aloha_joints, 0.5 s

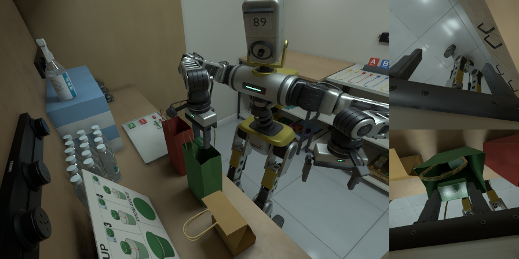R joints 116 -7 -99 51 -63 97 -113, 483 62 1162, 0 0 -100, -17 -99 0, 48. L joints 105 95 -86 125 -80 106 -119, 291 395 1072, 0 0 -100, 50 -87 0, 110. Torso joints 446. Base. Camera 818 458 1574, -50 -65 -57, -74 66 -9
[1.829, 1.659, -1.508, 2.176, -1.403, 1.844, -2.080, 1.00, 2.026, -0.119, -1.729, 0.888, -1.092, 1.698, -1.974, 0.43, 0.446, 0.000, 0.000, 0.000]

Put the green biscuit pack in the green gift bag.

[1.830, 1.660, -1.508, 2.176, -1.403, 1.843, -2.080, 1.00, 1.953, -0.084, -1.757, 0.986, -1.130, 1.608, -1.932, 0.41, 0.446, 0.000, 0.000, 0.000]
